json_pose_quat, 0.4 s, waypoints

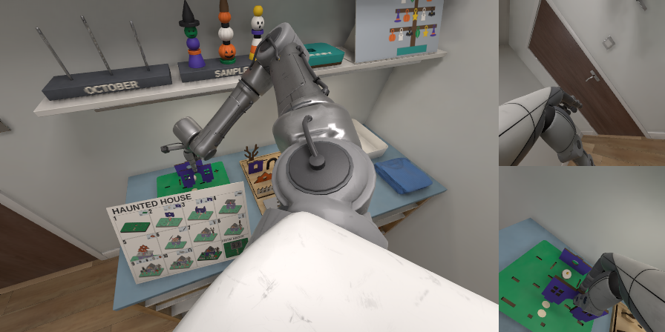R 570 -404 979, -17 15 -97, 77 -60 -23, 0, tips 17 42 134, 18 57 136, 7 48 68, -11 47 60. L 520 354 1043, 46 0 -89, -89 1 -46, 104, tips 9 10 133, 25 -112 135, 6 -113 135, -11 -113 131. Base. Head -58 47. Camera 96 -69 1570, 36 -58 -73, -85 -53 0
{"right": {"position": [0.570, -0.404, 0.979], "rotation": [0.104, -0.893, -0.434, 0.047], "gripper": 0.000, "thumb": [0.017, 0.042, 0.134], "index": [0.018, 0.057, 0.136], "middle": [0.007, 0.048, 0.068], "ring": [-0.011, 0.047, 0.060]}, "left": {"position": [0.520, 0.354, 1.043], "rotation": [0.170, -0.685, 0.688, -0.168], "gripper": 0.104, "thumb": [0.009, 0.010, 0.133], "index": [0.025, -0.112, 0.135], "middle": [0.006, -0.113, 0.135], "ring": [-0.011, -0.113, 0.131]}, "base": [0.000, 0.000, 0.000], "head": [-1.014, 0.821]}

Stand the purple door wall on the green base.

{"right": {"position": [0.623, -0.413, 0.950], "rotation": [0.097, -0.897, -0.428, 0.047], "thumb": [0.021, 0.074, 0.119], "index": [0.024, 0.025, 0.118], "ring": [-0.011, 0.046, 0.061]}, "left": {"position": [0.520, 0.354, 1.042], "rotation": [0.169, -0.685, 0.688, -0.168]}}
